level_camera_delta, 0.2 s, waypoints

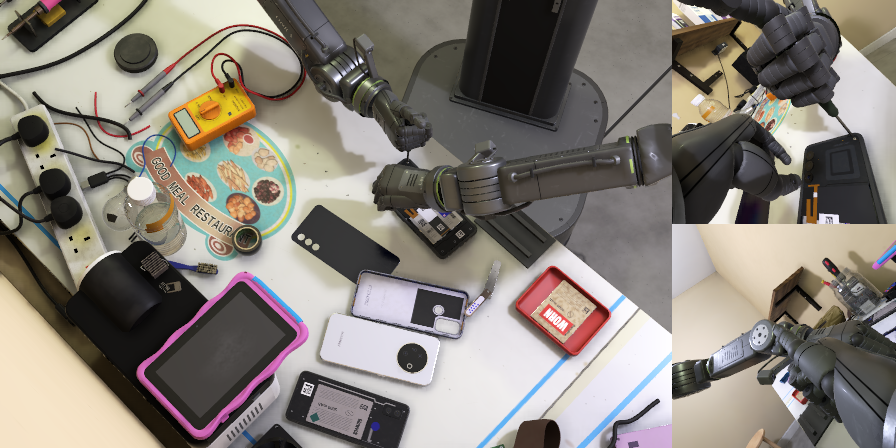R 123 1249 682, 99 -9 -14, -15 -16 -98, 0, tips 59 78 67, 19 36 49, 5 34 43, -10 33 39, -23 30 41. L 44 1342 612, -19 98 7, 92 21 -33, 6, tips 12 -26 105, 13 -52 105, 5 -37 62, -8 -34 56, -18 -33 50. Base. Camera 1380, -3 92 39, 100 3 0

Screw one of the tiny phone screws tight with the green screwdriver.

R498502489501524499500t495503500i499501498m500502501r500502500l500501499 L500500500500500500501t500500499i500499500m500500501r500500501l500500500 B500500500
